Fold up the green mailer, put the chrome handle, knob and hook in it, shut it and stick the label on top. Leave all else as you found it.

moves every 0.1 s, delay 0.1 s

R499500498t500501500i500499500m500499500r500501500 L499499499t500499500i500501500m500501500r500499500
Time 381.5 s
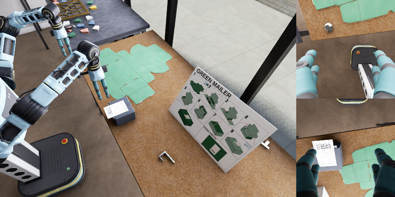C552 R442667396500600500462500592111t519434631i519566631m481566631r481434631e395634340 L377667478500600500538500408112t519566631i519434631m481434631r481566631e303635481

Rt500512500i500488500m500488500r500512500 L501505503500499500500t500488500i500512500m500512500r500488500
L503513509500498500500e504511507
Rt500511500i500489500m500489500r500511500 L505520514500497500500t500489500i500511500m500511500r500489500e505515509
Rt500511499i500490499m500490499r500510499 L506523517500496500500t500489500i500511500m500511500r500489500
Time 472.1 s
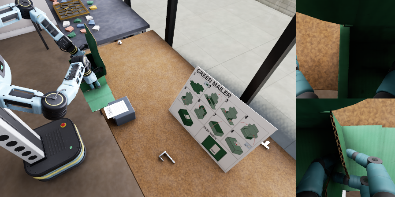C552 R421708433514599509549501413000t518494630i519507629m481483605r481467633e408647353 L394710492532591524551505414112t519595613i519407614m481406613r481591615e320626517

Rr500503498
Rr500502498
R500502500r500505498
Rm500497496r500508498
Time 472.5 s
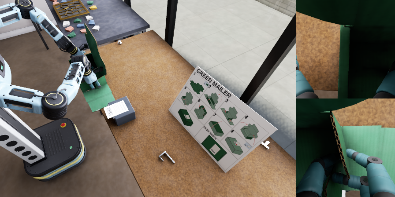C552 R421708433514599508549500413000t518494630i519507629m481482605r481466632e408646353 L394709492533591525551505414112t519595613i519407614m481406613r481591615e320626517

Rt501516492i500467476m500497497r500512498
Rt501512495i500475485m500502504r500506500
Rt501488504i500498501m500522522r500486502
Rt501449504i500548505m500566529r500465497
Rt501424491i500577492m500599510r500444484
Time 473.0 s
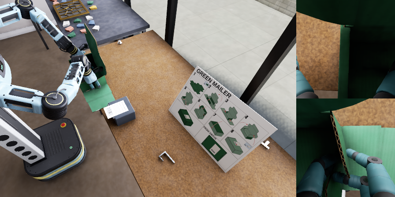C552 R421708433514599508549500413000t518492631i519507630m481486611r481465632e408646353 L394709492533591525551505414112t519595613i519407614m481406613r481591615e320626517

Rt500433484i500581482m500586495r500451482
Rt500462483m500559485r500468483
Rt500482487i500526482m500529483r500486489
Rt500490491m500516488
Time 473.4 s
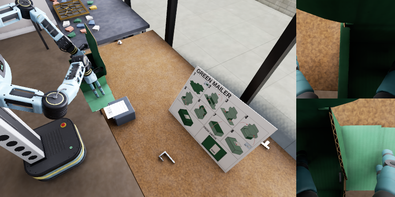C552 R421709433514599507548500412111t519415622i519584622m481579625r481411618e408646354 L394709492533591525551505414112t519595613i519407614m481406613r481591615e320626517

hold
Lt500499501i500501501m500501501r500501499
R499493500500500499500 L499501500t500486509i500513509m500513509r500487509e502497499
R498482499501500498500 L496493499
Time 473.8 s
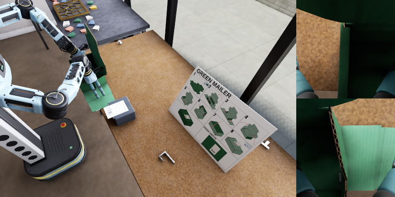C552 R421709433514599507548500412111t519406613i519594613m481594613r481406613e408646354 L394709492533591525551505414112t519594613i519407614m481406613r481591615e320626518

R498471499502499497500 L494485498i500512508m500511507r500488508
R497465498502499496500 L492478497500500499500t500490506i500510506m500510506r500491505
R496463495502499496500 L491475496500500500500t500489507i500508505m500510506r500491505
R496465492502500496500 L491477495t500488508i500514508m500509506r500485507
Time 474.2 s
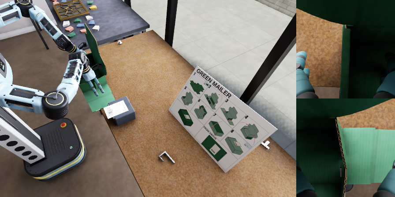C552 R421701433517598509549500413111t519405613i519594613m481595613r481406613e408644351 L393706492534591525551505414112t519580623i519420623m481419622r481578624e318623519

R499471485 L492478496499500502500t500488505i500514506m500514507r500487505
R502480477 L493479496t500488503i500514504m500513505r500488503
R503488470500500500500 L493479496498500503500t500489501i500512501m500513503r500489501
R504494466 L493480496t500487501i500513501m500510502r500486501
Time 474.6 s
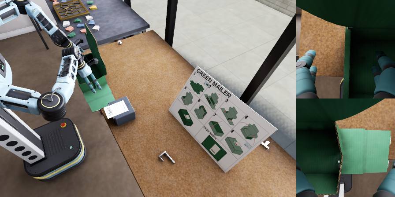C552 R420691429520597511549500413111t519405613i519594613m481595613r481406613e409640346 L391698490533591524551505414112t519564631i519435631m481432630r481564630e316619520

R504497464 L493479495499500503500t500492500i500511500m500514500r500494500
R504498464499500501500 L493479494499500503500t500495500i500505500m500511500r500494500
R505498464 L499481489498500502500t500497500i500504500m500505500r500496500
R505498464 L507485482m500501500
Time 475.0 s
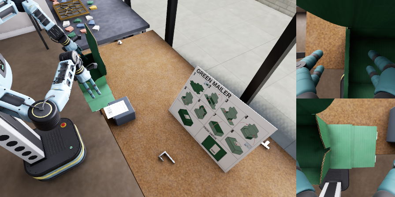C552 R422689417520597511549500413111t519405613i519594613m481595613r481406613e406638334 L388691489530593523551505414088t519552631i519448631m481447631r481553631e314616520

R505499464499500501500 L515491475498501500500t500494500i500510501m500507501r500491501
R504500464499500502500 L520495470497501500500t500499500i500501500m500502500r500498500e526497484
R503502464498500502500e486488472 L522499469497501499500r500501500
R501504465498500502500 L522501469497501499500
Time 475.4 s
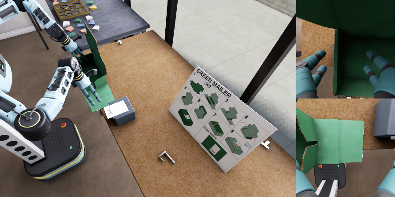C552 R424688405519598511549500413111t519405613i519594613m481595613r481406613e402635323 L392687482529593520550503413079t519548631i519453632m481451631r481547631e319615517

R499507465498500503500 L518509474498501498500
R498511466498500503500 L511521483r500501500
R497514467498500504500 L505532491
R496516469497500504500 L501538497
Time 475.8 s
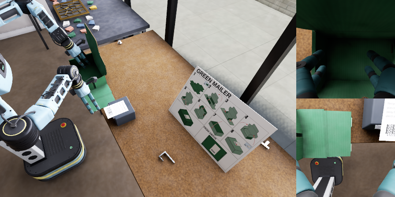C552 R424691393516598509549500413111t519405613i519594613m481595613r481406613e396632314 L399690472530594518549501413083t519550631i519450631m481450631r481550631e327616512

R495516469497500504500 L499540500
R495516469497500504500 L498539501
R495516469498500504500 L498534501
R495516469498500504500 L498527500
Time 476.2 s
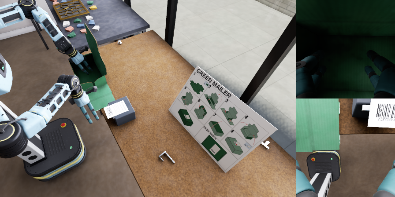C552 R423696382511599506550500413111t519405613i519594613m481595613r481406613e390629308 L400703472530594518549500413083t519550631i519450631m481450631r481550631e330623510

R496513475498501503500 L499517500
R497508485 L498510500
hold
hold
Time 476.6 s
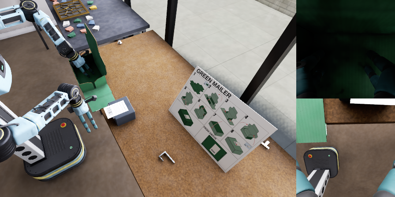C552 R421701373508600504549500413111t519405613i519594613m481595613r481406613e386627304 L400708471531593517549500413083t519550631i519450631m481449631r481549631e331626509

Lm500501501
hold
Lr500502501
R500499501 Lm500502502
R500499502
R499499502
R499499502
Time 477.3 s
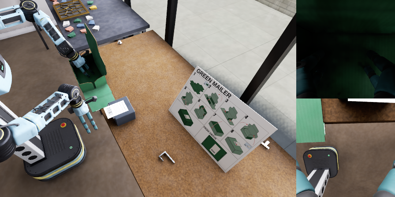C552 R421701373507600504549500413111t519405613i519594613m481595613r481406613e386627304 L400708471531594517549500413083t519550631i519450631m481449631r481549631e331626509

hold
Lr500503501
Lm500503501
hold
R499502500501500501500 Lr500503500
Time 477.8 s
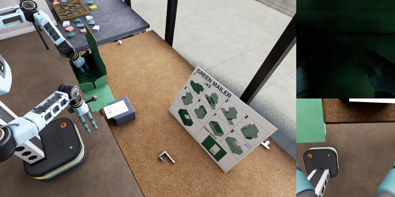C552 R421701373507600504549500413111t519405613i519594613m481595613r481406613e386627304 L400708471531594517549500413083t519550631i519450631m481449631r481549631e331626509

R497510498506504503500
R495519495512508505500 Lr500503500
R494526492517511506500
R494528491518512506500 Lr500504500
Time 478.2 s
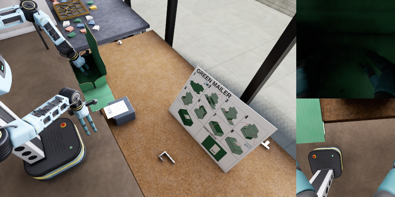C552 R420705372504599512544509411111t519405613i519594613m481595613r481405613e385626303 L400708472531594517549500413083t519550631i519450631m481450631r481550631e331626509

R493529491519513506500
R493529492519513506500
R492529494519513507500 Lm500503500
R492529496519512507500
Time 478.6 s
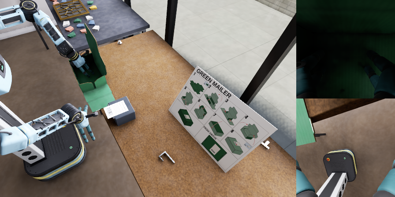C552 R418715370500594533529532410111t519405613i519594613m481595613r481405613e380624299 L400708472531594517549500413083t519550631i519450631m481450631r481550631e331626509

R491530500519512507500
R491531504519512506500
R490531507519512506500
R491531508518511506500 Lm500503501
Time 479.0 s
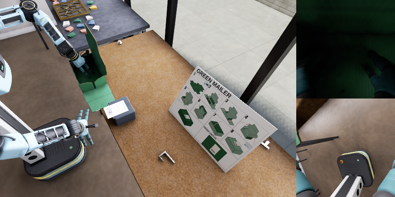C552 R415725371498584554513553416111t519405613i519594613m481595613r481405613e380625299 L400708472531594517549500413083t519550631i519450631m481450630r481550631e330626509

R495525508514509504500
R499519508511507503500 Lm500503502
R501514510508505502500
R503511511507504502500e504516506
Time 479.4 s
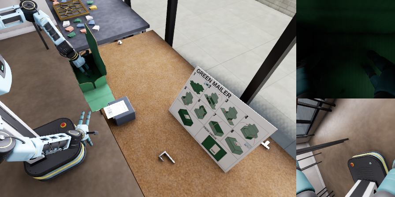C552 R413733374500574567502567426111t519405613i519594613m481595613r481405613e383631302 L400708472531594517549500413083t519550631i519450631m481450631r481550631e330626509

R510507514e500519504
R516501516501501500500
R516490512494500499500
R513478505488499497500 Lr500504500
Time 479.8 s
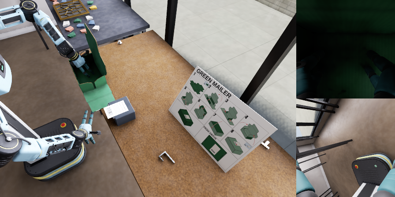C552 R417735378500571570499570429111t519405613i519594613m481595613r481405613e384637304 L400708472531594517549500413083t519550631i519450631m481450631r481550631e331626509

R508469497484498496500
R506465493482498495500
R505464493481497494500
R504464495480497493500
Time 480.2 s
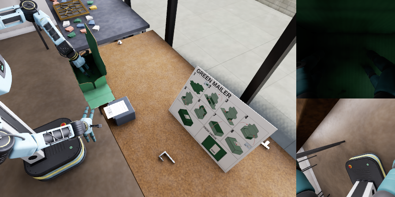C552 R419726377502583556504556417111t519405613i519594613m481595613r481405613e383630302 L400708472531594517549500413083t519550631i519450631m481450631r481550631e331626509

R505464497480497492500
R505464498481496491500
R506464502484493490500 Lr500505500
R508465505487489488500
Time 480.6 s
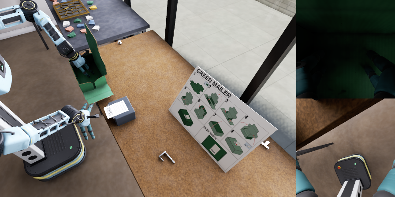C552 R421714375509593537512536407111t519406613i519594613m481595613r481405613e381624300 L400708472531594517549500413083t519550631i519450631m481450631r481550631e331626509

R508466509490486488500
R508469510492485489500
R505478508495489492500
Rt500499498 Lm500503501
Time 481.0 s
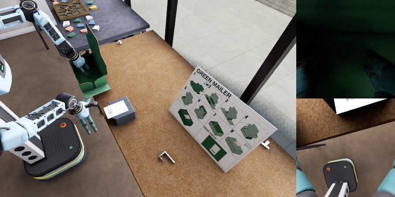C552 R424703377517595527531521407111t519406614i519594613m481595613r481405613e381623300 L400708472531594517549500413083t519550631i519450631m481450631r481550631e331626509

hold
R500499501
Rt500496496
Rt500496496i500499501m500498501r500501501
R500495506500498500500t500513508i500487509m500486509r500514509
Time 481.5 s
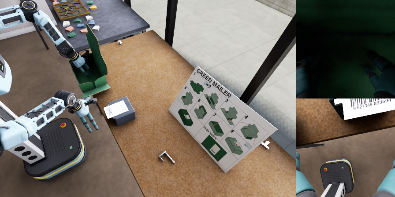C552 R425701378518595527534520408111t519410616i519594613m481595613r481405613e381623300 L400708472531594517549500413083t519550631i519450631m481450631r481550631e331626509

R499488512501495500500
R499482519501493499500t500513508i500487508m500488507r500511506
R499479521501492499500t500511507i500489507m500489507r500509505 Lm500504500
R499478523501492499500t500511507i500489507m500489508r500510507
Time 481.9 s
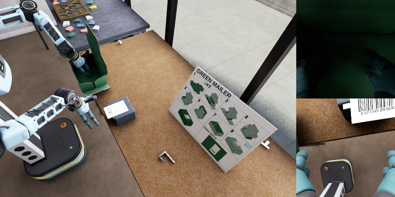C552 R425698381517594528538520410111t519423624i519583621m481582621r481418621e382623301 L400708472531594517549500413083t519550631i519450631m481450631r481550631e331626509

R500479524501492500500t500511505i500487508m500488508r500513508
R501481525501493500500t500512502i500487506m500487506r500513507 Lm500503501r500505500
R503484526502494501500t500512500i500487504m500485503r500514504
R504485527502495501500t500511500i500489502m500487502r500512502
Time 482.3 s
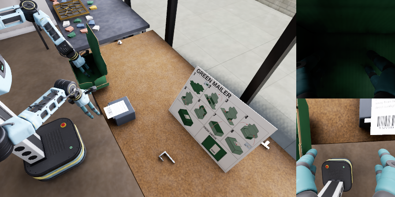C552 R425691389515594531546521414111t519438631i519570629m481570629r481430629e386626303 L400708472531594517549500413083t519550631i519450631m481450630r481550631e331626509

R504487528503495501500t500511500i500486501m500487501r500512501
R504487528503496501500t500511500i500487500m500488500r500512500
R503488529503496501500t500504500i500488500m500488500r500511500
R502490529504497502500t500504500i500489500m500489500r500511500
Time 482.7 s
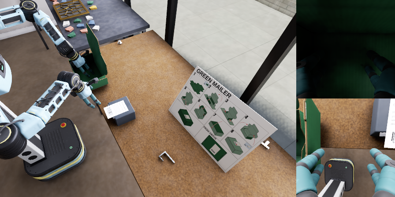C552 R426686398512593534551524417086t519452631i519554631m481554631r481446631e391631309 L400708472531594517549500413083t519550631i519450631m481450631r481550631e331626509

R501492530505497502500t500508500i500490501m500490501r500509501 Lm500503502
R500494530506498502500t500521498i500473499m500474499r500526499
R499495530507498502500t500530494i500458491m500459491r500541491
R497496530507498502500t500494500i500503499m500504499r500496499e510507515
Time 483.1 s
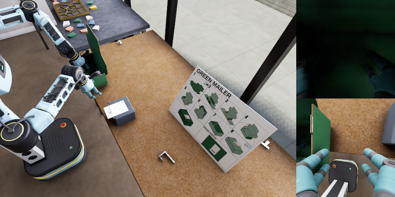C552 R427683408508592539553529421060t519463631i519540632m481539632r481461632e396636315 L400708472531594517549500413083t519550631i519450631m481450631r481550631e331626509

R495497530506498502500r500481499
R492499529505498501500r500468501
R489501528504499500500t500490500r500485500
R487504526t500494500i500505500r500496500
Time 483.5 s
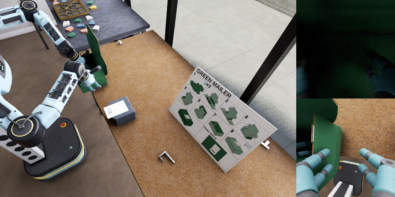C552 R425682418505589546555536424062t519460631i519538631m481538631r481460631e399638320 L400708472531594518549500413083t519550631i519450631m481450631r481550631e331626509

R486505526502500500500t500499500
R486509525t500501500
R487512524500500499500r500500501
R487516523499501498500
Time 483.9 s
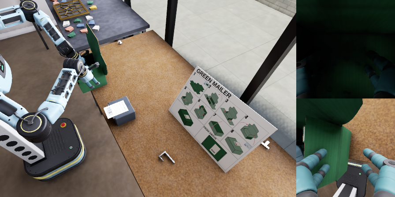C552 R421683426505587548555538426070t519456631i519542631m481543631r481458631e401642326 L400708472531594518549500413083t519550631i519450631m481450631r481550631e331626509

R488518522498501498500 Lm500503501
R488520520497501498500
R490522517496501498500r500496500
R492519512497501498500
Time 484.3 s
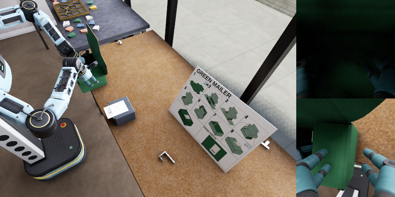C552 R417689434506588547555536425070t519456631i519543631m481543631r481459631e403646333 L400708472531594518549500413083t519550631i519450631m481450631r481550631e331626509

R496512506
R498505502499501499500 Lm500502500
hold
R500501501
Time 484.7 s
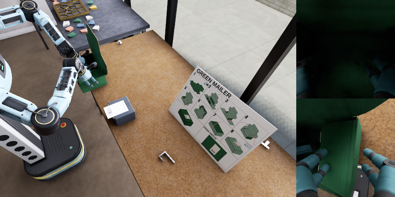C552 R415693436508589544555533423070t519456631i519543631m481543631r481456631e404649336 L400708472531594517549500413083t519550631i519450631m481450631r481550631e331626509

hold
Rt500507500i500493500m500493500r500506500
R500503500497501499500t500512500i500488500m500488500r500512500
R499506500494502498500t500512500i500488500m500488500
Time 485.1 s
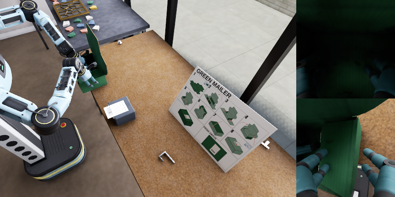C552 R415694436508589544554533423067t519458631i519542631m481542631r481456631e404649336 L400708472531594517549500413083t519550631i519450631m481450631r481551631e331626509

R499508501492502497500t500506500i500494500m500494500r500512500 Lr500504501
R498508501491503496500t500505500i500495500m500495500r500502500 Lm500501502
R499508501490503496500t500503499i500495499m500495499r500506499
R499508500489503495500t500505499i500492499m500492499r500508499e505499520
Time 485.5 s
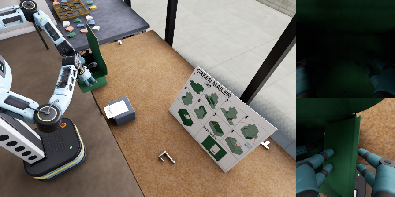C552 R415695437512592537553526420046t519469631i519532631m481532631r481464631e404649340 L400708472531594517549500413083t519550631i519450631m481451631r481551631e330626509

R499508501488504495500e506498522 Lr500504500
R499507501487504494500m500495499
R498506502487504494500i500496499 Lr500504499
R499505502488503494500t500499501i500502501m500502501r500505501
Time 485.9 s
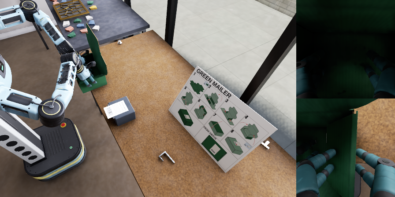C552 R415698436518595524551512415036t519473630i519526631m481526630r481467631e406649347 L400708472531594517549500413083t519550631i519450631m481450632r481550632e331626509

R499503501492502495500i500503501m500503501r500506501 Lm500501500
Ri500503501m500503501
Rt500499500r500504500
Ri500501500r500504500
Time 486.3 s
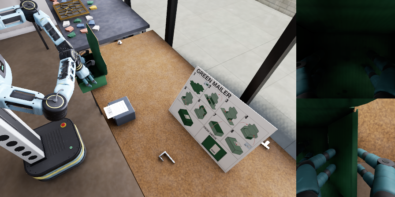C552 R414699436524596514549500413039t519472631i519528631m481528631r481471631e407649353 L400708472531594517549500413083t519550631i519450631m481450631r481550631e331626509

Ri500500499m500499500
Rt500501500i500498500
Rt500505500i500495500m500495500r500501500
R501501498m500495500 Lm500500501
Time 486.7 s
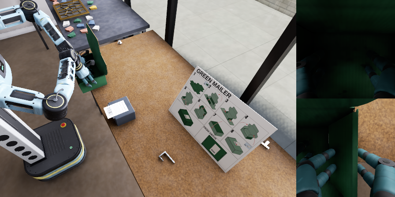C552 R414699436524596513549500413040t519472631i519528631m481528631r481472632e407649353 L400708472531594517549500413083t519550631i519450631m481450631r481551631e331626509

R502501498t500505500i500495500m500495500 Lr500503500
R502501497t500505500i500501500m500500499
R502501497t500505500m500501500r500501500
R502501497t500505500i500502500
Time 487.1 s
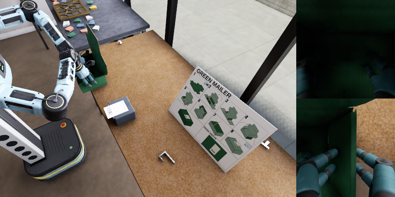C552 R415699436524596513549500413030t519478631i519524631m481524631r481470632e407649352 L400708472531594517549500413083t519550631i519450631m481450631r481550631e331626509

R502500497t500505498i500490497m500491498r500511497
R503500497i500489498m500490498
R503500496t500505498i500489498m500490498r500511498
R503500496t500504499
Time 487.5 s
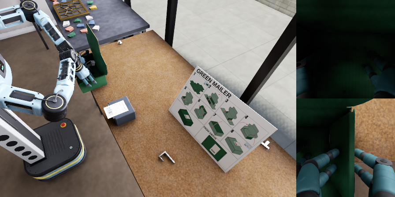C552 R415699435524596513549500413023t519481630i519520630m481520630r481474631e407649352 L400708472531594517549500413083t519550631i519450631m481450631r481550631e331626509

R502500497t500506499i500494499m500494499r500508499 Lm500500501
R502500497t500507498i500494498m500494498r500509498 Lr500503500
Rt500508498i500493498m500493498r500510498
Rt500509497i500492497m500492497r500510497
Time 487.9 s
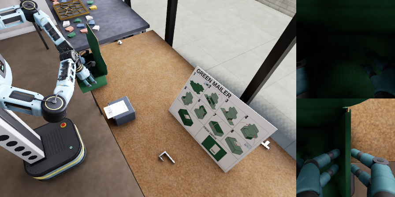C552 R416699434524596513549500413015t519483630i519515629m481515629r481478630e407649351 L400708472531594517549500413083t519550631i519450631m481450631r481550631e331626509

Rt500510497i500492497m500492497r500510497
Rt500510497i500491497m500491497r500511497
Rt500511496i500490496m500490496r500512496 Lr500502501
Rt500511496i500488496m500489496r500513496 Lm500499501
Rt500512495i500487495m500487495r500514495
Rt500513495i500486494m500486494r500515494
R501499499i500485494m500485494r500516494
Rt500515494i500484493m500484493r500517493
Ri500483492m500483492r500519492
Rt500516493i500482491m500482491r500520492
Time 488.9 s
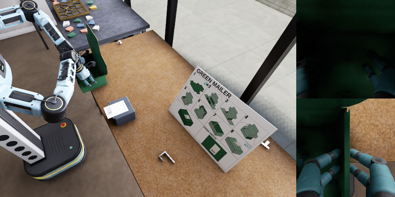C552 R416699434524596513549500413011t519485630i519512629m481512629r481482630e407649350 L400708472531594517549500413083t519550631i519450631m481450631r481550631e331626509

R501498499t500517492i500481490r500521491
Rt500518492i500480490m500480490r500522491
Ri500479489m500479489r500523490
Rt500519491i500477488m500478488r500524489
Ri500476487m500477487r500525488
Rt500520490i500475486m500476486r500526487 Lr500503500
Rt500521489i500475485m500475485r500527486
Rt500522489i500474484m500474485r500528486
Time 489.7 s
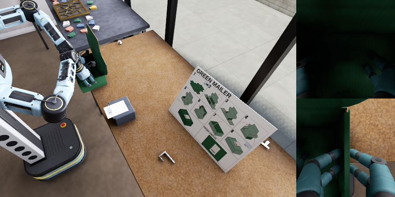C552 R416699434524596513549500413010t519486630i519512629m481512629r481482630e407649350 L400708472531594517549500413083t519550631i519450631m481450631r481550631e331626509

Ri500473483m500473484r500529485
Rt500523488i500472482m500472483r500530484
Ri500471481m500471482r500531483
R500497499t500524487i500470481m500471481r500532483
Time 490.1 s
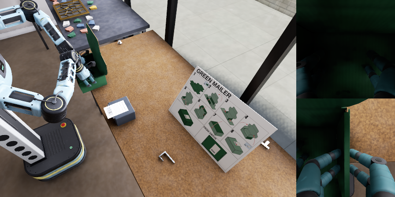C552 R416699434524596513549500413009t519486629i519512629m481511629r481483630e407649350 L400708472531594517549500413083t519550631i519450631m481450631r481550631e331626509

hold
Rt500519489i500472481m500472481r500522487
Rr500521488 Lr500503500
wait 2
L497500502500501500500
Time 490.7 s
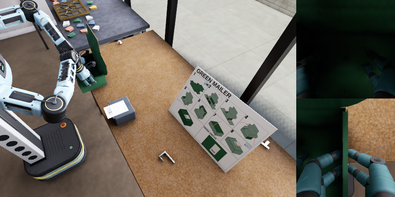C552 R416699433524596513549500413002t519490628i519509628m481509628r481490628e407649350 L400708471531594517549500413083t519550631i519450631m481450631r481550631e331626509

L497489503500501501500r500503500
L497471503500501502500m500499500
Rt500519490r500520489 L496452502499501502500r500500499e494474505
Rt500514493i500478487m500479487r500513494 L492443502499501503500m500500499r500498500
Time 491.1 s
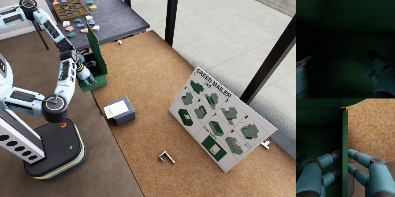C552 R416698434524596513549500413002t519490628i519509628m481509628r481490628e407649350 L399703472529594516548500412083t519550631i519450631m481449632r481552631e330625510

Rt500512495i500481489m500482490r500509496 L485442505498500503500
Rr500510496 L475449510497500505500
R502500501 L468457514497500505500
R514500503t500514493i500480488m500481488r500513494 L473472512
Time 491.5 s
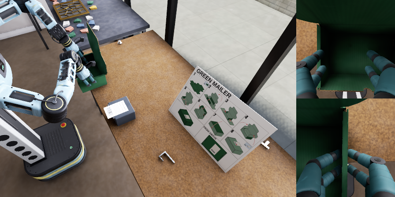C552 R416698433524596513549500413003t519490628i519509628m481509628r481488628e407648350 L394685474526596514548500412083t519550631i519450631m481450631r481551631e324615514

R527499505t500517491i500476485m500478486r500517492 L484485507499500503500
R538499506t500519490i500473482m500474483r500520489
R542500506t500520489i500472481m500473482r500522488
R543500507
